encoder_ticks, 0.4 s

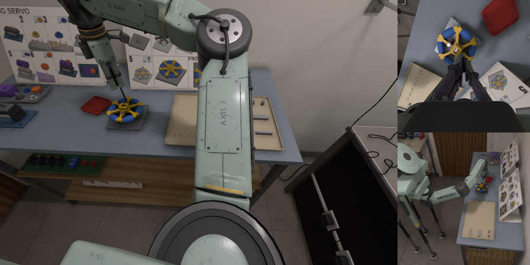R joints -1 115 -88 78 -66 96 127, 641 388 146, 0 0 -100, 72 70 0, 4. Torso joints 606. Base. Camera 230 16 488, 60 13 -79, 21 -98 0
2034,3356,1042,2933,1297,3146,3488,4,606,0,0,2048

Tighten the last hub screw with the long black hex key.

2041,3311,1099,2946,1245,3187,2904,0,606,0,0,2048
